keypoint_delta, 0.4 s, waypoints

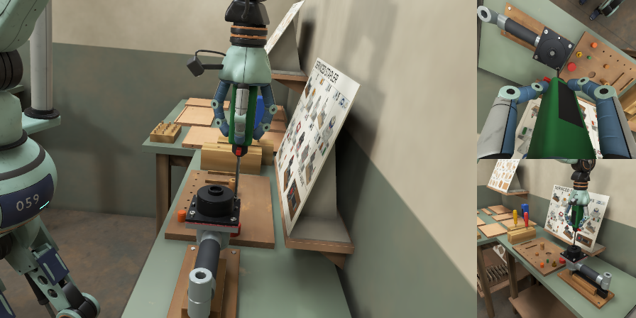R 20 193 616, 1 100 0, 8 0 100, 37, tips 0 -22 145, 25 14 146, -26 12 146. Base. Camera 466, 3 37 93, 100 -8 0

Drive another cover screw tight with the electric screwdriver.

R500509500501500515500500485t500521490i465483478m540486475 B500500500
